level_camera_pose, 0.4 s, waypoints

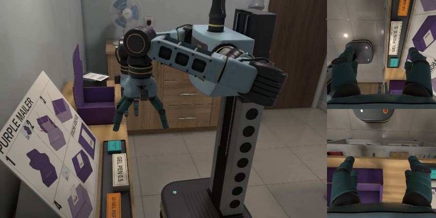R -114 458 985, 0 100 0, 21 0 -98, 112, tips 19 -66 131, 19 66 131, -19 66 131, -19 -66 131. L -49 364 675, 0 100 0, -99 0 -17, 112, tips 19 66 131, 19 -66 131, -19 -66 131, -19 66 131. Base. Camera 535, 2 43 90, 100 -4 0
R471614496500600500521500402112t500500500i500500500m500500500r500500500 L488591419500600500401500483112t500500500i500500500m500500500r500500500 B500500500

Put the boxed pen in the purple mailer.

L478602417500600500401500483091t500488500i500512500m500512500r500488500
